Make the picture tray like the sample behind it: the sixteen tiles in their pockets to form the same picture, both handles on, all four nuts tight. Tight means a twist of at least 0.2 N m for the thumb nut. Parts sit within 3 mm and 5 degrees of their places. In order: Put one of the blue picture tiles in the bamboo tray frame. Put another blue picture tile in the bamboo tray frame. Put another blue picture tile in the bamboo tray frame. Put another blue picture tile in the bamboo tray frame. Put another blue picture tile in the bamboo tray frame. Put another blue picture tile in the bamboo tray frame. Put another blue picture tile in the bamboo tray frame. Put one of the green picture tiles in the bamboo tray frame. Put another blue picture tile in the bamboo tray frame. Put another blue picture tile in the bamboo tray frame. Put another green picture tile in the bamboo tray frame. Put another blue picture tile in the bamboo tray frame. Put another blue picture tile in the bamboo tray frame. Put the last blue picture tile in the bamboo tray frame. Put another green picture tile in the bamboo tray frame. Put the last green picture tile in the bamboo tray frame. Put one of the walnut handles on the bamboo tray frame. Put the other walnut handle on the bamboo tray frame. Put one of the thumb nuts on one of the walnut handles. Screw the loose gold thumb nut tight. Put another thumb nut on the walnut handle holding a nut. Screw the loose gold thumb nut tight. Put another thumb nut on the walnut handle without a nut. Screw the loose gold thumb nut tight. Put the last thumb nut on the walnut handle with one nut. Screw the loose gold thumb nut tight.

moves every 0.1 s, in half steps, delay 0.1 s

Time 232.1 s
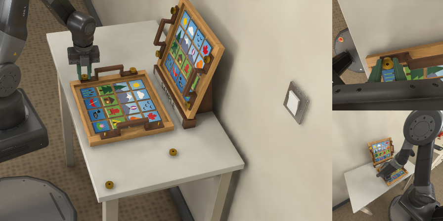C543 R446793603500600500599500514023e411652583

R500504500500610500500
R500504500500610500500
R500504500500610500500
R500504500500610500500
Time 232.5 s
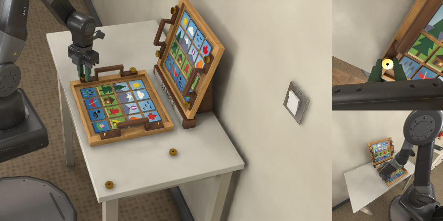C543 R445793603500600500576500435023e411652583

R500504500500610500500
R500504500500610500500
R500504500500608500500
R500504500500608500500
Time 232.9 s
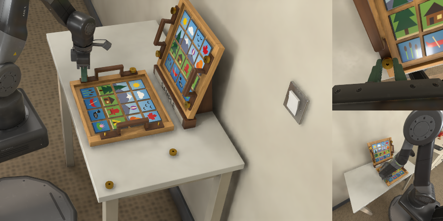C543 R445793603500600500502500400023e411652583

R500504500500610500500
R500504500500610500500
R500504500500610500500
R500504500500610500500
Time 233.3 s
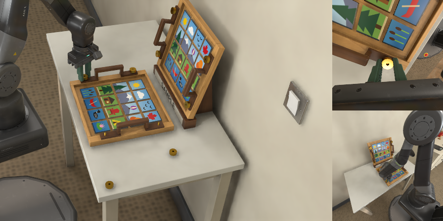C543 R445794603500600500427500432023e411652583

R500504500500610500500
R500504500500610500500
R500504500500602500515
R500504500500562500510
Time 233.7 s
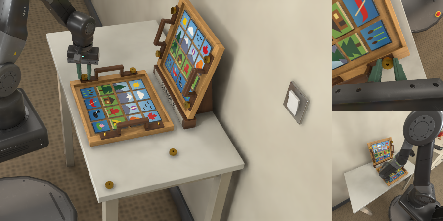C543 R446794603500600500401500510023e411652583

R500504500500522500500
hold
hold
hold
